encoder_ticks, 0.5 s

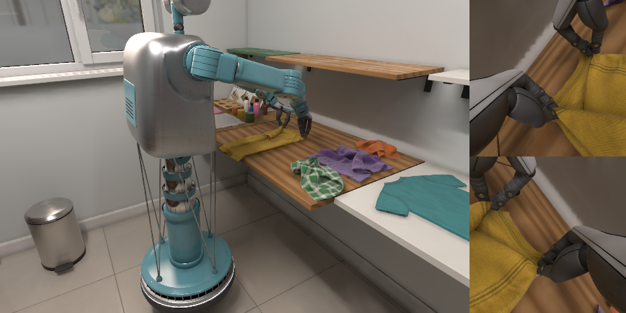R joints 81 13 -106 57 56 -35 50, 644 -75 814, 2 1 -100, 96 29 2, 0, tips 15 38 124, 21 50 125, 5 48 125. L joints 80 16 -102 64 49 -39 54, 630 70 820, 3 -1 -100, -96 29 -3, 0, tips 15 -36 124, 21 -50 125, 5 -49 125. Torso joints 314. Base. Camera -339 -1116 1328, 45 79 -41, 87 -50 -2
2972,2199,841,2693,2686,1648,2622,0,15,38,124,21,50,125,5,48,125,2956,2234,891,2775,2604,1599,2663,0,15,-36,124,21,-50,125,5,-49,125,314,0,0,2048

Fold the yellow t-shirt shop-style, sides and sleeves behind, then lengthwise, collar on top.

2962,2178,845,2646,2720,1656,2579,0,21,76,104,18,24,112,5,35,117,2941,2198,891,2693,2659,1620,2597,0,20,-75,104,18,-22,110,5,-36,117,314,0,0,2048
